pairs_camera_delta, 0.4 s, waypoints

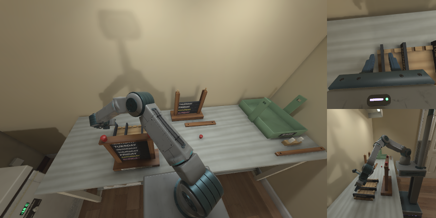R -401 117 849, -6 23 97, 99 -8 8, 37. Base. Camera 800, 0 -71 -71

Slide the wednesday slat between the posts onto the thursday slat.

position x=+0 y=+56 z=+57 rotation rx=+0.0 ry=+0.0 rz=+0.0 | base forward=+0 left=+0 turn_left=+0.0
